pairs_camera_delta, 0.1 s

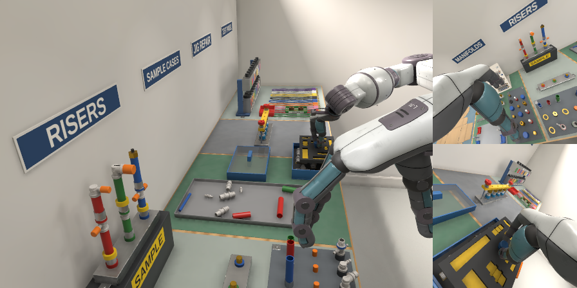R 424 -10 1423, 6 89 45, -13 -44 89, 8, tips 21 40 153, 23 80 154, 9 56 78. L 180 97 409, 6 91 42, 100 -2 -9, 119, tips 22 14 152, 30 -130 154, 6 -130 154. Base. Camera 714, -6 -91 -41

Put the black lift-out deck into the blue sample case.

R: position x=-19 y=+6 z=-4 rotation rx=+0.7 ry=+0.6 rz=-1.5 grip=-8 thumb thumb_x=+2 thumb_y=+22 thumb_z=-7 index index_x=+3 index_y=-21 index_z=-7 middle middle_x=+0 middle_y=+0 middle_z=+0 | L: position x=-1 y=+1 z=+0 rotation rx=+0.0 ry=+0.0 rz=-0.1 | base forward=+0 left=+0 turn_left=+0.0
